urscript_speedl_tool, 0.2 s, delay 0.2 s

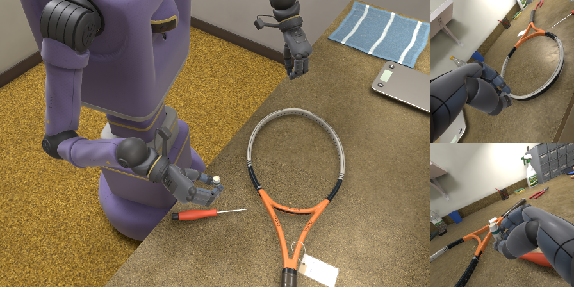R 0 690 422, 88 43 20, 26 -8 -96, 8, tips 17 29 105, 26 52 106, 7 52 106. L 220 654 772, 5 99 -12, -47 13 87, 4, tips 19 -29 105, 26 -48 106, 7 -48 106. Camera 777, 0 78 62, 100 0 0

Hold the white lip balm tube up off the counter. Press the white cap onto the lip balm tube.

speedl(in_tool([0.089, -0.152, 0.155, 0.59, 0.01, -0.26]), a=5) # right
rq_move(255) # right
set_thumb([0.000, 0.000, 0.000]) # right
set_index([0.000, 0.000, 0.000]) # right
set_middle([0.000, 0.000, 0.000]) # right
speedl(in_tool([0.108, -0.048, -0.058, 0.20, 0.05, 0.18]), a=5) # left
rq_move(255) # left
set_thumb([-0.005, -0.003, -0.004]) # left
set_index([0.000, 0.000, 0.000]) # left
set_middle([0.000, 0.000, 0.000]) # left
